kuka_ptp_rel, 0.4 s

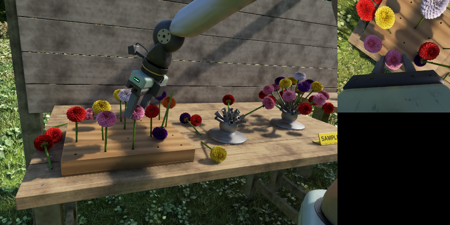R joints 6 18 17 107 -9 33 14, 589 74 155, 38 6 -92, 3 -100 -5, 48. Torso joints 422. Base. Camera 205 537 349, 49 -82 -30, -84 -53 8

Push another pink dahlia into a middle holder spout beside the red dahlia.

PTP_REL {A1 0.83, A2 -2.40, A3 0.58, A4 -2.71, A5 1.67, A6 4.94, A7 -1.35}
GRIP(42.9)
